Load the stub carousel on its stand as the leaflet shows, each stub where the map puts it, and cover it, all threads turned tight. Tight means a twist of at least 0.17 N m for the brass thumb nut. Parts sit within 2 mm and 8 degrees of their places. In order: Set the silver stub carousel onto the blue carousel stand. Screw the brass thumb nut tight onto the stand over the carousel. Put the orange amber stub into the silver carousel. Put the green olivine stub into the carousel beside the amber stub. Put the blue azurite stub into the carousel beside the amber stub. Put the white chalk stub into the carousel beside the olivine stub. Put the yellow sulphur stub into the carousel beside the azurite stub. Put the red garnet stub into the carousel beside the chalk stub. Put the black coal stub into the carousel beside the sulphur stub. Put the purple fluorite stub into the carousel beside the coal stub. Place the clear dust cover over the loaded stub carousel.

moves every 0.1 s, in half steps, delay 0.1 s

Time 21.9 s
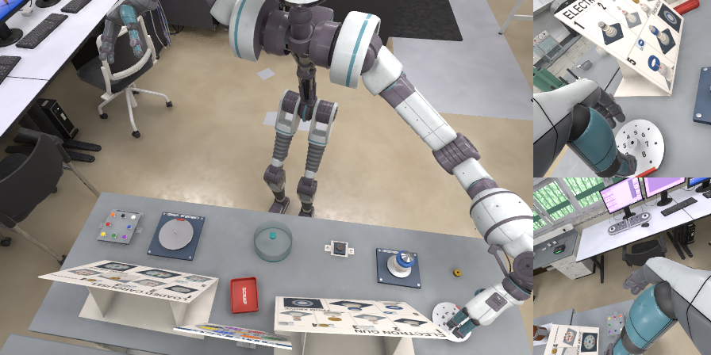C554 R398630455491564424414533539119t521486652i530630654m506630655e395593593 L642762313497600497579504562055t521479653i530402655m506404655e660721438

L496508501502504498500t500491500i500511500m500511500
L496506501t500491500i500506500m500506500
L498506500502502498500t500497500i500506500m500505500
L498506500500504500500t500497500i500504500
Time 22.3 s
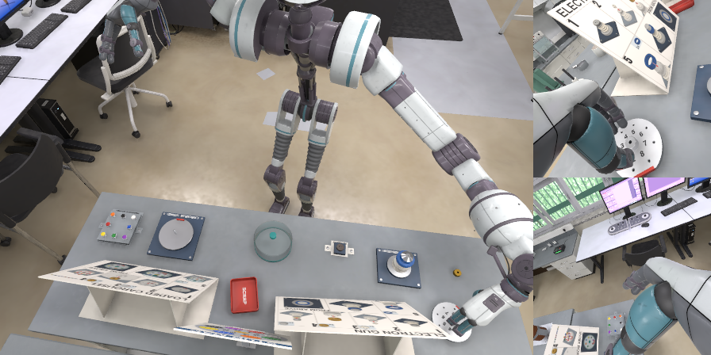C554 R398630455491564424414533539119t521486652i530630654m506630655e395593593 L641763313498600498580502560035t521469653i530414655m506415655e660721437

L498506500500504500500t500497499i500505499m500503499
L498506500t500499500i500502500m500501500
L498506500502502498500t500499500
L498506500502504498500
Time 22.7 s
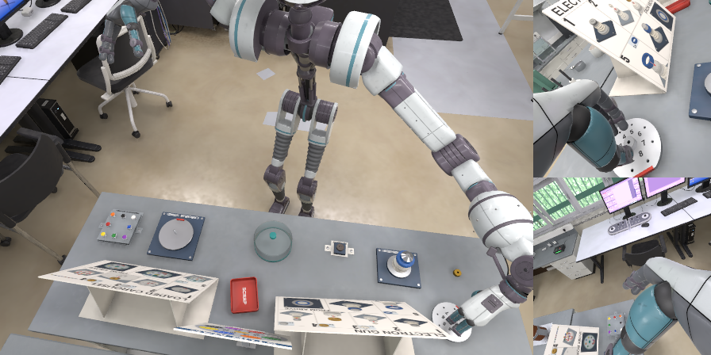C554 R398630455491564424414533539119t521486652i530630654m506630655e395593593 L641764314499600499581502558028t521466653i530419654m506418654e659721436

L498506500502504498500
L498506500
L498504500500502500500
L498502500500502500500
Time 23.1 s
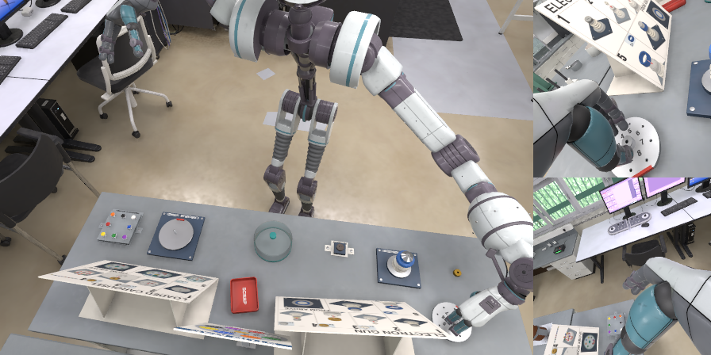C554 R398630455491564424414533539119t521486652i530630654m506630655e395593593 L640766314500600500582500557028t521466653i530418655m506418655e659721435

hold
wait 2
L500502500
L498506500
L498508500
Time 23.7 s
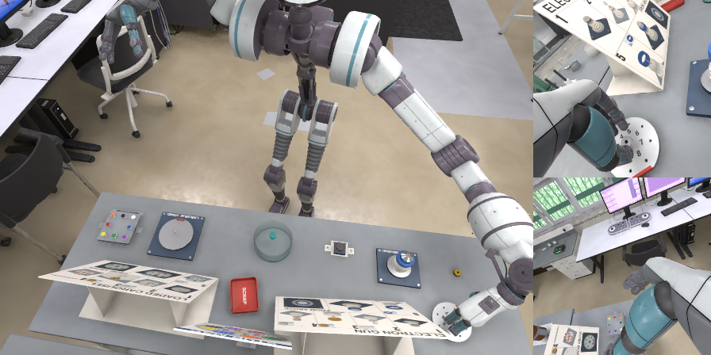C554 R398630455491564424414533539119t521486652i530630654m506630655e395593593 L640766314500600500583500556028t521466653i530418655m506418655e658721435

L498510500
L500512500
L500512500
L500512500
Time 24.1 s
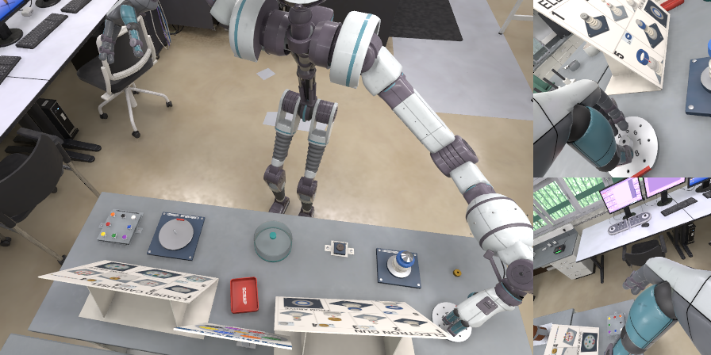C554 R398630455491564424414533539119t521486652i530630654m506630655e395593593 L640768314500600500583500556028t521466653i530418655m506418655e658722435

L500512500
L500512500
L500512500
L500512500
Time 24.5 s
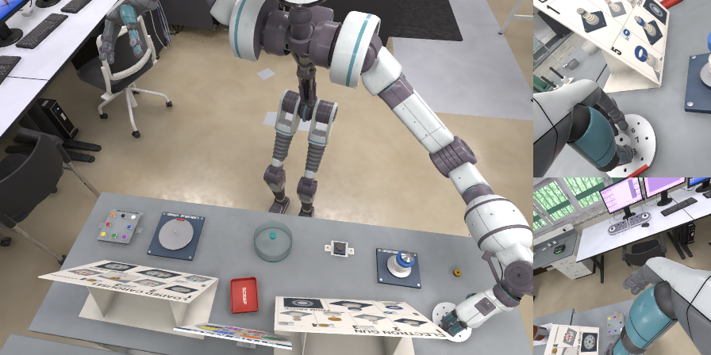C554 R398630455491564424414533539119t521486652i530630654m506630655e395593594 L640771314500600500583500556028t521466653i530418655m506418655e657723435

L500500500
hold
hold
hold
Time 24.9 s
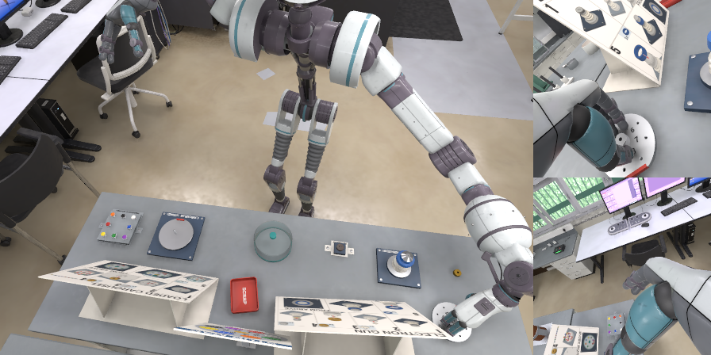C554 R398630455491564424414533539119t521486652i530630654m506630655e395593593 L640771314500600500583500556028t521466653i530418655m506418655e657723435

hold
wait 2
L500500502
Lt500498500i500502500m500502500
L500500502t500497499i500504499m500502499
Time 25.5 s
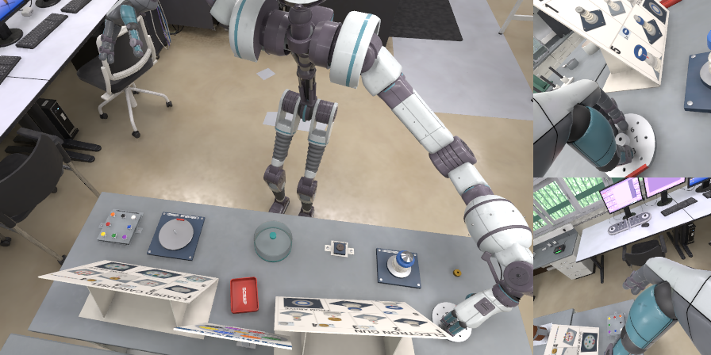C554 R398630455491564424414533539119t521486652i530630654m506630655e395593594 L640771314500600500583500556028t521466653i530418655m506418655e657723436

L500502502t501490498i500508498m500504499
Lt501484496i500511497m500506498
L500502500t500502501i500499501m500500501
Lt500501500i500499500m500500501
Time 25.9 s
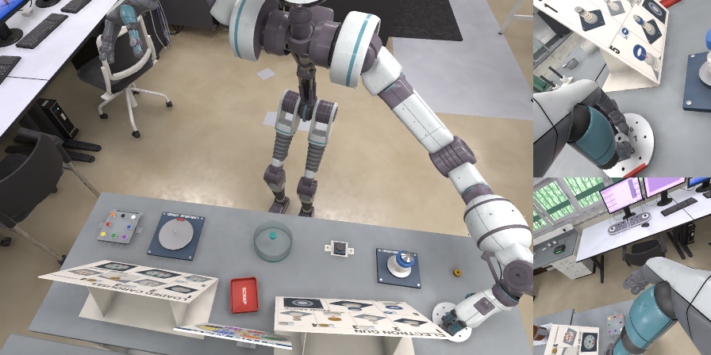C554 R398630455491564424414533539119t521486652i530630654m506630655e395593593 L640771314500600500583500556018t522460652i530424654m506421654e657723436

Lt501491497i500506498m500503499
Lt502478493i499514495m500508497
Lt501486496i500509497m500506497
L500498500
L500494500t501486496i500509497m501506498
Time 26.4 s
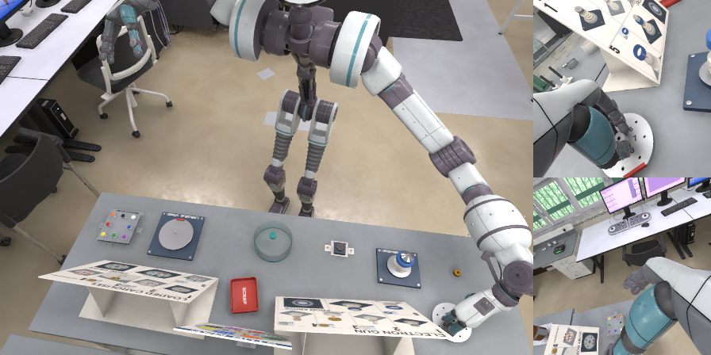C554 R398630455491564424414533539119t521486652i530630654m506630655e395593593 L640771314500600500583500556013t522458652i530426653m505423654e657723436

L500488500t501485496m501507498
L500482500t501483494i499510497m501508497
L500478500t502480493i499512496m501510496
L500470500t502479492i499513496
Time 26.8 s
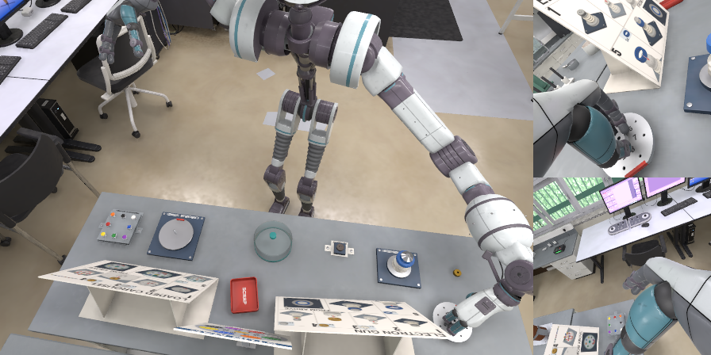C554 R398630455491564424414533539119t521486652i530630654m506630655e395593593 L640769314500600500583500556012t522457652i530428653m505422655e658723436

L500474500t502478492i499514495m501512495
L500484500
hold
hold
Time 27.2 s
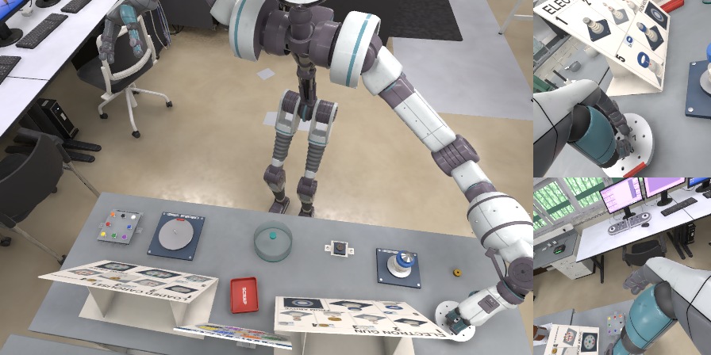C554 R398630455491564424414533539119t521486652i530630654m506630655e395593593 L640765314500600500583500556010t522456652i530430653m505422655e659721436

hold
L500478502t501483493m501511496
L495460507t502485494i499509497m500502500
L481440519500498500500t499511504i500491504m500492505
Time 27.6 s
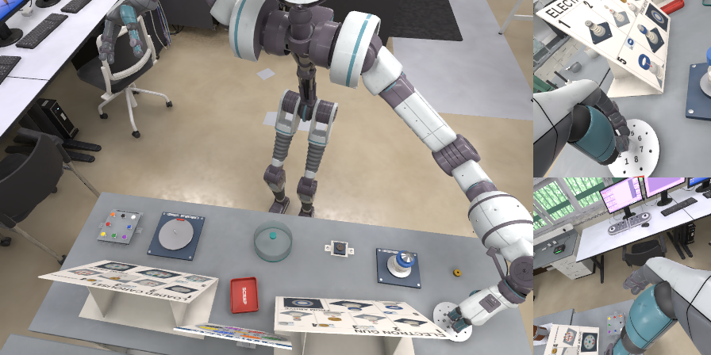C554 R398630455491564424414533539119t521486652i530630654m506630655e395593593 L640762314500600500583500556000t522448649i530434651m506434650e659721436

L479458520t499508504i500495503m500495504
Lt499503503i501498502m500500503
L500500500i500504500
Lt500495500m500505500
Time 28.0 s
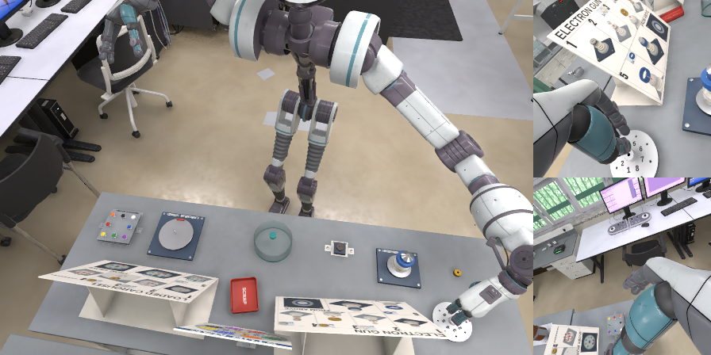C554 R398630456491564424414533539119t521486652i530630654m506630655e395593593 L637755317500600500582500557004t521454653i530430654m506430655e662719438

L502504498t500504500i500497500m500497500
L504510497500504500500t500509500i500492500m500492500
L505518495500506500500t500512500i500489500m500488500
L507520495498508500500t500511500i500489500m500489500
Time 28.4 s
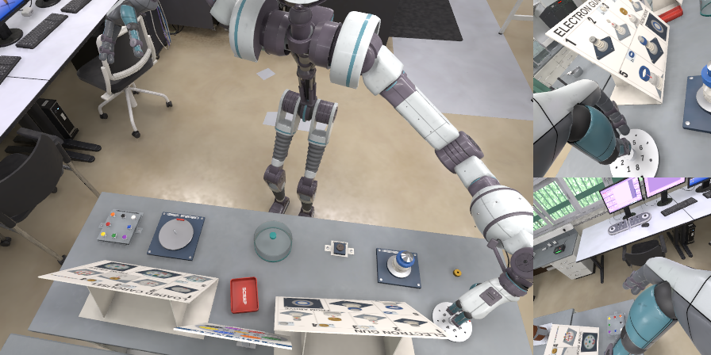C554 R398630455491564424414533539119t521486652i530630654m506630655e395593593 L637757316500600500583500555011t521457653i530427654m506427654e661719437

L507522493498508502500
L507522493500508502500
L507522493500508502500
L507518493500508500500
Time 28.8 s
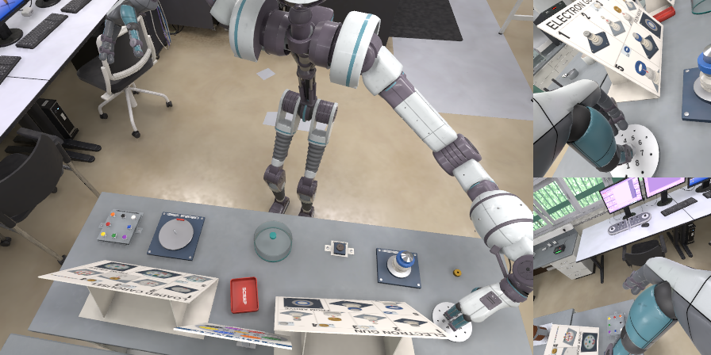C554 R398630455491564424414533539119t521486652i530630654m506630655e395593593 L639762315499600500586501550028t521466653i530418654m506418655e659720435

L505518495500508500500
L505520495500506500500
L505518495500506500500
L505510495
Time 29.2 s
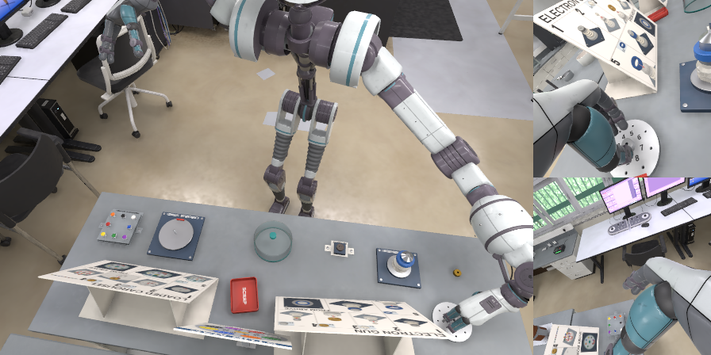C554 R398630455491564424414533539119t521486652i530630654m506630655e396593593 L640766314498600500589502546028t521466653i530418654m506418655e657720432

L502502498
hold
hold
hold
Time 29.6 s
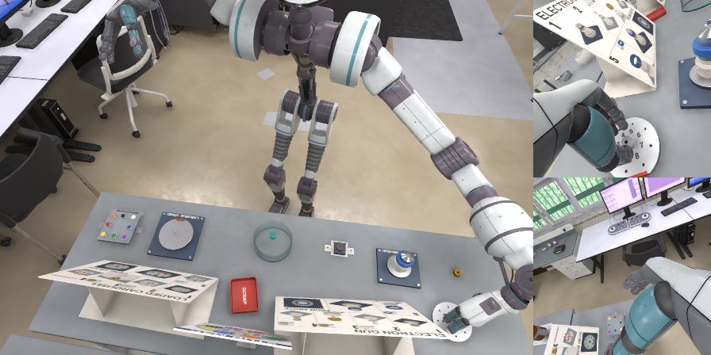C554 R398630455491564424414533539119t521486652i530630654m506630655e395593593 L640766314498600500589502545028t521466653i530418654m506418655e656720431

L500502500
L500504502
L500508502
L500510500
L500512500
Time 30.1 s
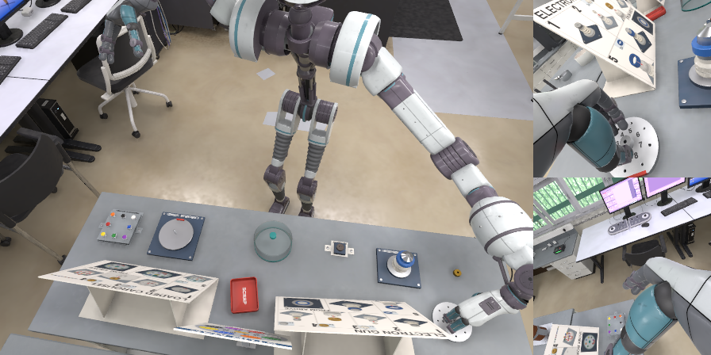C554 R398630455491564424414533539119t521486652i530630654m506630655e395593593 L641767314498600500589502545028t521466653i530418654m506418655e656720432

L500512500
L500512500
L500512500
L500512500
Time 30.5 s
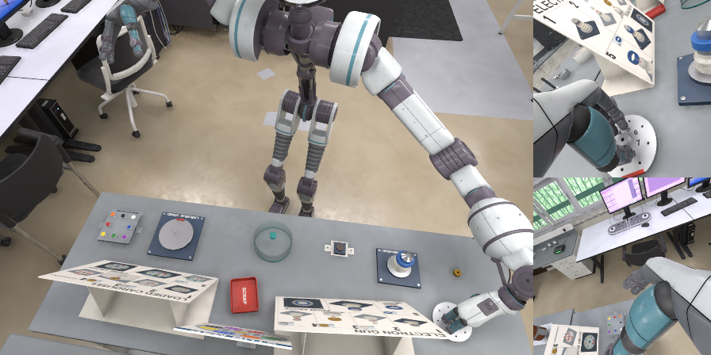C554 R398630455491564424414533539119t521486652i530630654m506630655e395593593 L641770314498600500589502545028t521466653i530418654m506418655e656721432

L500512500
L500512500
L500500500
hold
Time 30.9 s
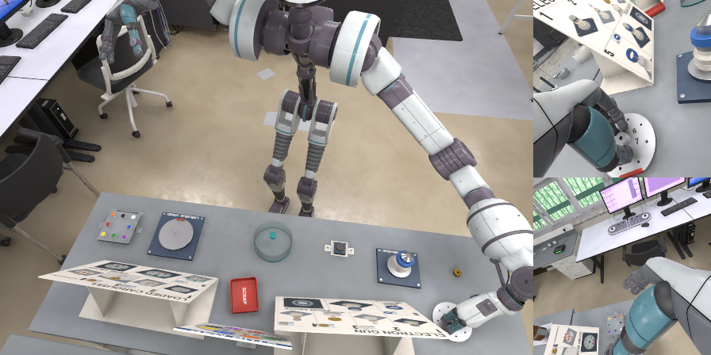C554 R398630455491564424414533539119t521486652i530630654m506630655e395593593 L641771314499600499589501545028t521466653i530418654m506418655e655721432

hold
hold
hold
hold
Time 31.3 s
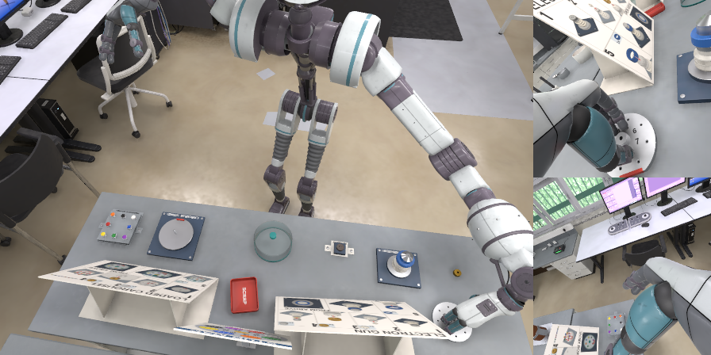C554 R398630455491564424414533539119t521486652i530630654m506630655e395593593 L641771314499600500589501545028t521466653i530418654m506418655e655721432

L498500500
Lt500498500m500502500
L498502498t500499500i500499500m500501500
L500506498t500495500i500502500m500501500
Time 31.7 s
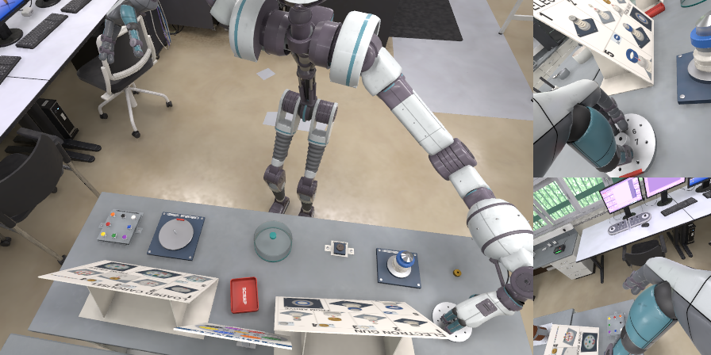C554 R398630455491564424414533539119t521486652i530630654m506630655e395593594 L640771314498600500589502545028t521466653i530418654m506418655e655721432

L500506500t501491498i500505499m500502499
Lt501485496i500509498m500504498
Lt502484496i500509498m500506498
Lm500504499
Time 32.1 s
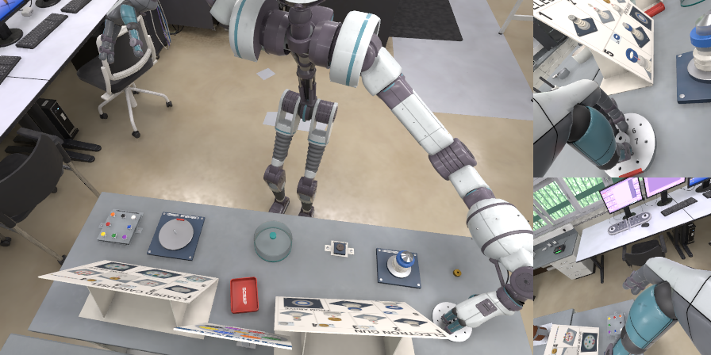C554 R398630455491564424414533539119t521486652i530630654m506630655e395593593 L641771314499600500589501545018t522459652i530422653m506421654e655721432

Lt501490497
Lt501489497i499507498m500504499
L500500498m500505499
L500496498
L500490500i500508498
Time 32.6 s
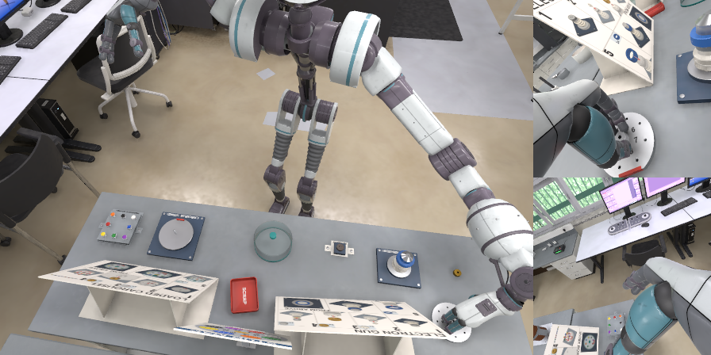C554 R398630455491564424414533539119t521486652i530630654m506630655e395593594 L640771314499600500589502545014t522457652i530423653m506422654e655721432

L500482500
L500476500
L500474500
L500474502
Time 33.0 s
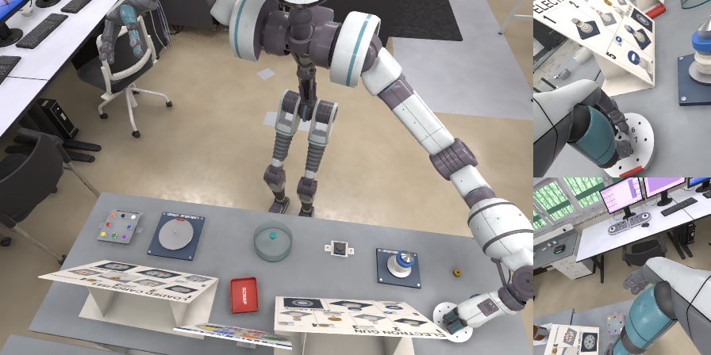C554 R398630455491564424414533539119t521486652i530630654m506630655e395593593 L640769314498600500589502545014t522457652i530424654m506422654e656721432

L500474500
L500474500
L500474500t501488497m500506498
L500474500
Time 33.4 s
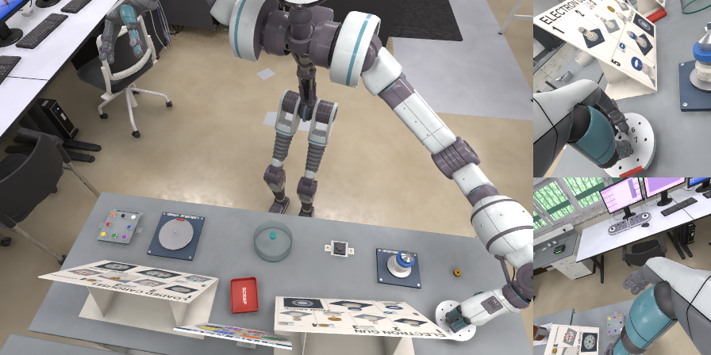C554 R398630455491564424414533539119t521486652i530630654m506630655e395593594 L640764314498600500589502545014t522457652i530424654m506422654e657719431

L500476500
L500484502t500487496i500508498m501506498
hold
hold
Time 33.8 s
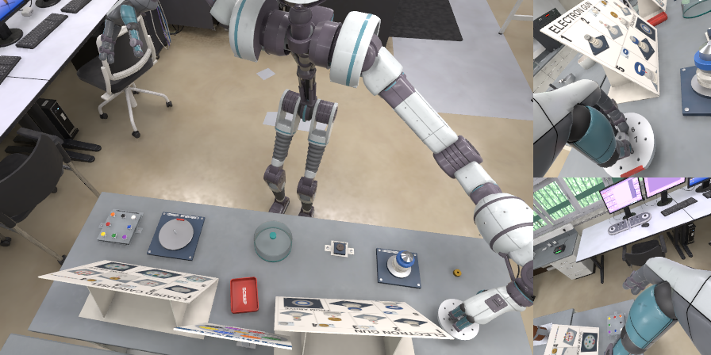C554 R398630455491564424414533539119t521486652i530630654m506630655e395593593 L640759314498600499589502545014t522457652i530424654m505423654e658718431

hold
L498488500
L495474505
L488460514498498500500
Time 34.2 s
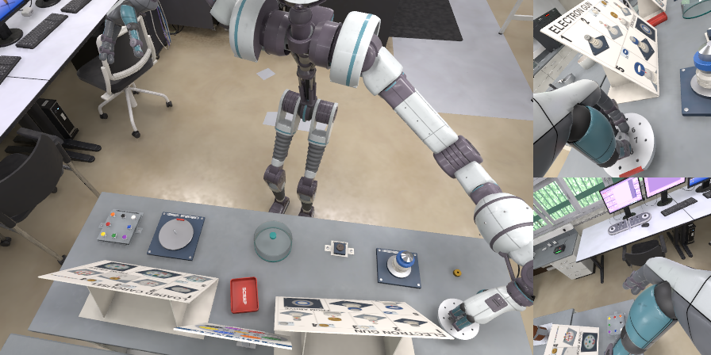C554 R398630455491564424414533539119t521486652i530630654m506630655e395593593 L640759314498600500589502545014t522457652i531424654m506422654e658717431

L478452526498496500500
L465442538500496500500
L457432547500494502500
L452424554500492502500
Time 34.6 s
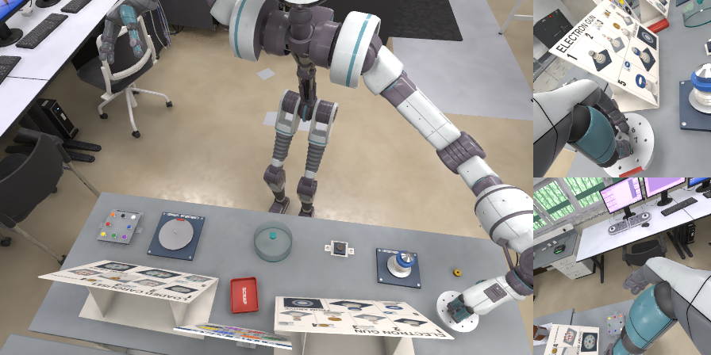C554 R398630455491564424414533539119t521486652i530630654m506630655e395593593 L636749318499600499588502547014t521457652i531424654m506422654e662717436

L446422557502492502500
L436426555502492502500
L423436550500490502500
L412450548500488502500
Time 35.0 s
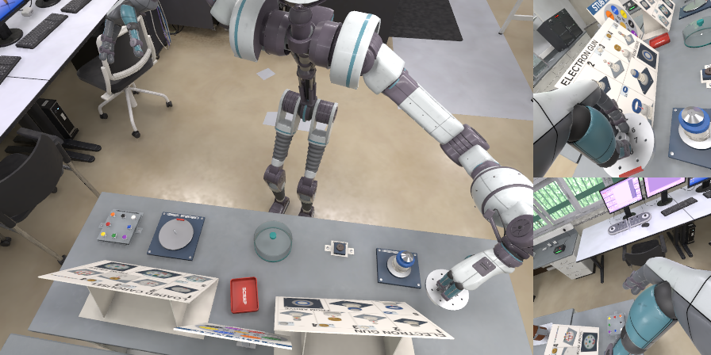C554 R398630455491564424414533539119t521486652i530630654m506630655e395593594 L624734330499600499585502552014t521457652i531424654m506422654e667716444

L406460543502488502500
L399470540502488502500
L397474538500488500500
L396480536500486500500
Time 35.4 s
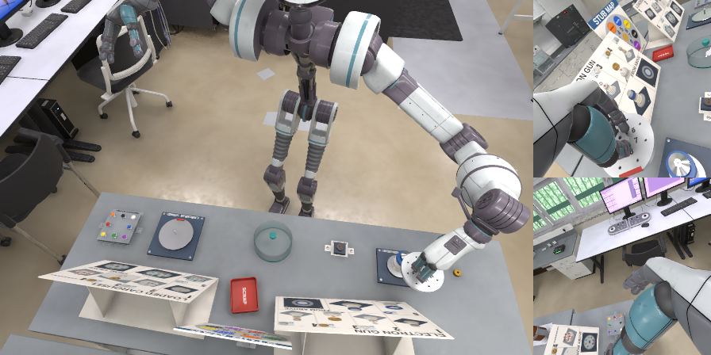C554 R398630455490564424414533539119t521486652i530630654m506630655e396593593 L604725339499600499580502559014t521457652i531424654m506422654e668718445

L394484533500486502500e483510482
L391488531500486502500e476512475
L391492531498488502500
L391492529498488502500
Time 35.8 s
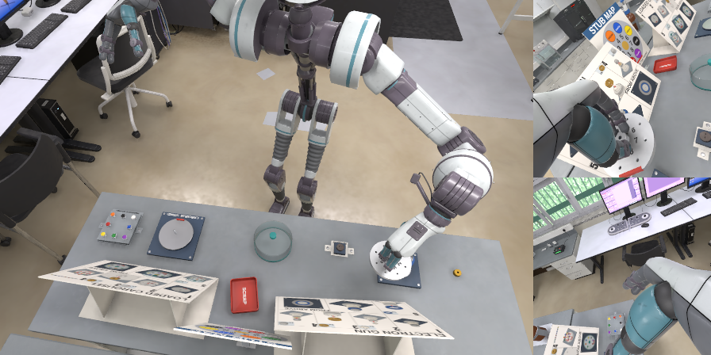C554 R398630455490564424414533539119t521486652i530630654m506630655e396592593 L582722346499600499574501567014t521457652i531424654m506422654e664719441

L391496529500486502500
L391496527500486502500e448522451
L391498525498486502500e436532451
L391500525498486502500e427534449
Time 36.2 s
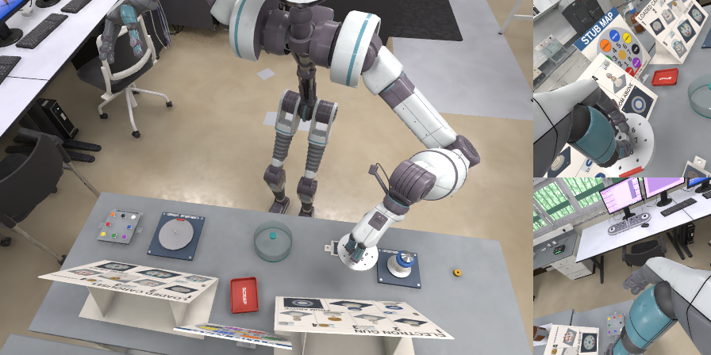C554 R398630455490564424414533539119t521486652i530630654m506630655e396592593 L559721352499600499567502574014t521457652i531424654m506422654e656721433

L391500525498486500500e419532448
L391502525500488500500t502487496m501507497
L391500525500488500500
L391504525500486500500
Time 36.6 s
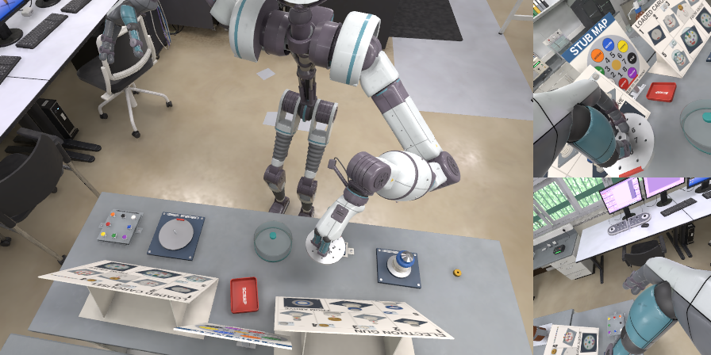C554 R398630455490564424414533539119t521486652i530630654m506630655e396592593 L536722357499600498559502581014t522457652i531424654m506422654e639728421

L391506525498486500500
L391504525498486502500
L391504525498486502500
L391506525500486500500
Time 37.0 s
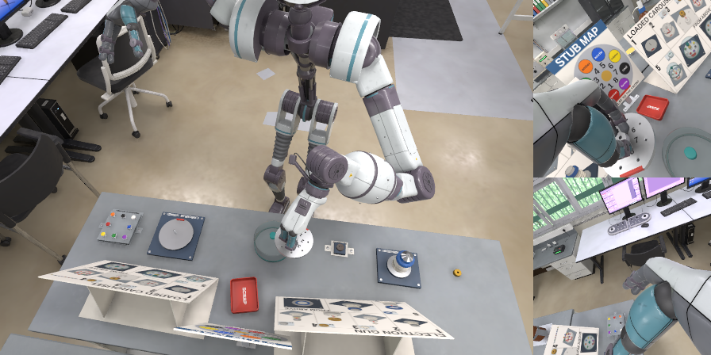C554 R398630455490564424414533539119t521486652i530630654m506630655e396592593 L513723362499600498550502587014t522457652i531424654m506423654e617734413

L391508525500488500500
L391510525498488500500
L391512525498486500500
L391510527498486500500
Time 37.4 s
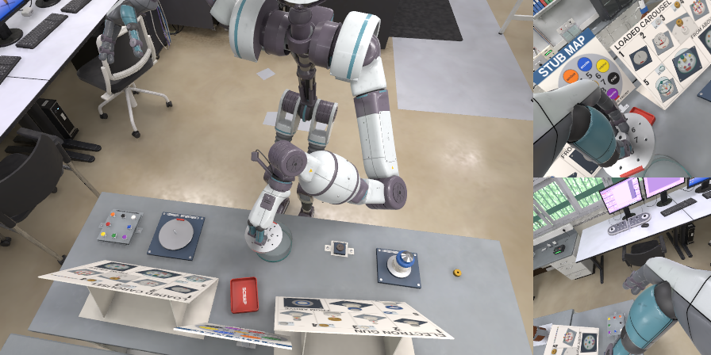C554 R398630455490564424414533539119t521486652i530630654m506630655e396592593 L490725367499600498541502591014t522457652i531424654m506423654e594737408

L391512527500486500500
L393514527500488500500
L393518529498488500500
L395520528498486500500e406492507
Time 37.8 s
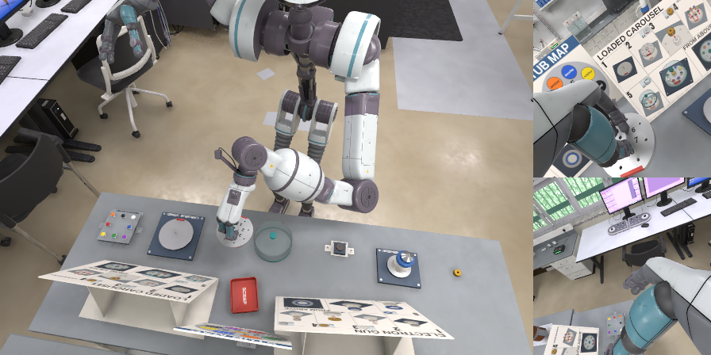C554 R398630455490564424414533539119t521486652i530630654m506630655e396593593 L467728373499600498532502595014t522457652i531424654m506423654e570739407

L395524528498486500500e423468490
L395528528498488500500e437446471
L397534528498488502500e440436467
L403542529500488502500e441436471
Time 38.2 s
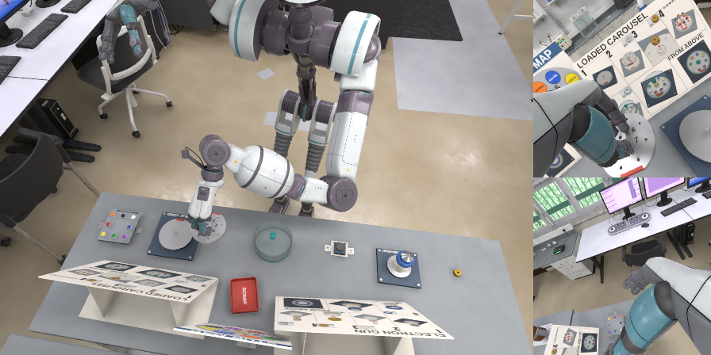C554 R398630455490564424414533539119t521486652i530630654m506630655e396592593 L444734379500600497522503598014t522457652i531424654m506423654e552732406

L406544531500488502500e436438482
L410546530500488502500e428464505
L414546530500488502500e423492526
L425546526500490502500e431508535
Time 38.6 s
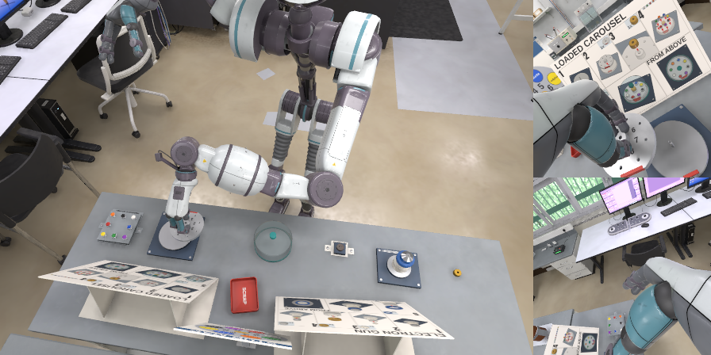C554 R398630455490564424414533539119t521486652i530630654m506630655e396592593 L424743385500600497513503599014t522457652i531424654m506423654e538721403

L441540521500494502500e446508533
L463534512500496502500e469508523
L483530507
L496520503
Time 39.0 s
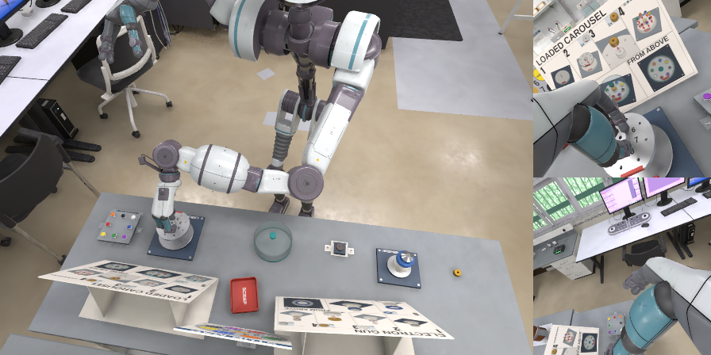C554 R398630455490564424414533539119t521486652i530630654m506630655e396592593 L411752389501600497507503600014t522457652i531424654m506423654e525722409

hold
hold
hold
L500500500
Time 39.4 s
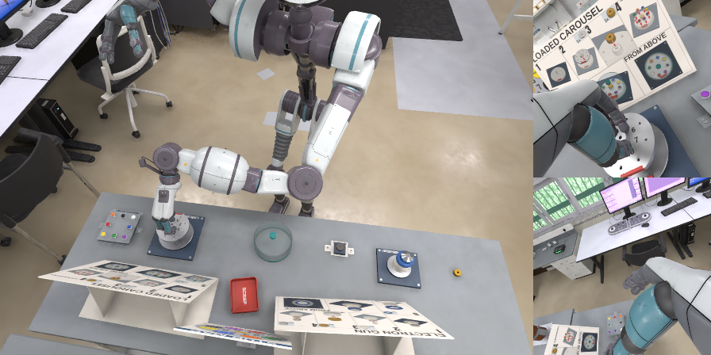C554 R398630455491564424414533539119t521486652i530630654m506630655e396593593 L410755390500600497507503600014t522457652i531424654m506423654e525723410

L498502500
L498506500500502500500
L496510499500504500500
L498510498498504500500
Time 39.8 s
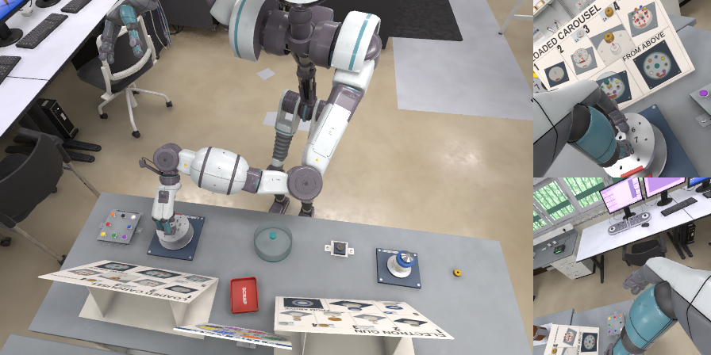C554 R398630455491564424414533539119t521486652i530630654m506630655e395593594 L410756390500600497508503600014t522457652i531424654m506423654e525724410

L498508500
L500508500
L500510500
L500510500
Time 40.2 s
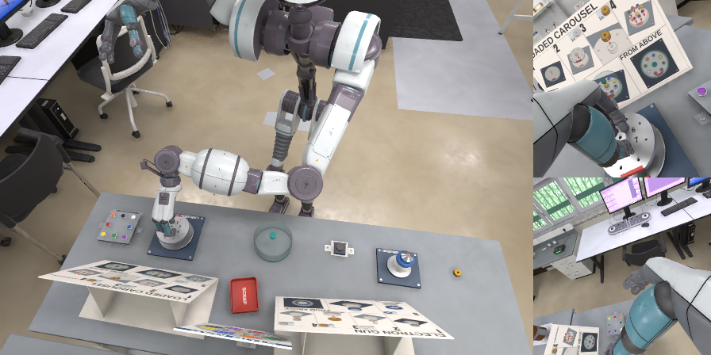C554 R398630455491564424414533539119t521486652i530630654m506630655e395593593 L410758389500600497509503600014t522457652i531424654m506423654e526725411

L500510500
L500510500
L500512500
L500510500
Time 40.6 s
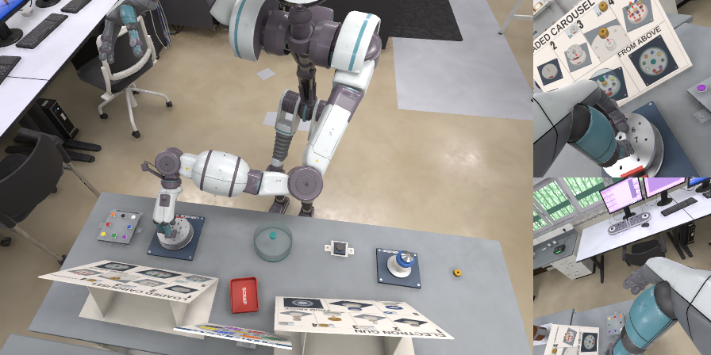C554 R398630455491564424414533539119t521486652i530630654m506630655e395593594 L410761389500600497509503600014t522457652i531424654m506423654e526726411

L500510502
L500508500
L500510500
L500510500t500487496i499508497m500507497
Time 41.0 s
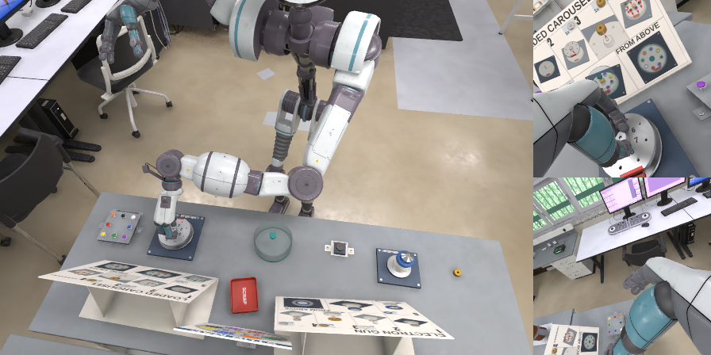C554 R398630455491564424414533539119t521486652i530630654m506630655e395593593 L410763389500600497509503600014t522457652i531424654m506423654e526727412

L500510500
L500508500
L500510500e502498498
L500510500
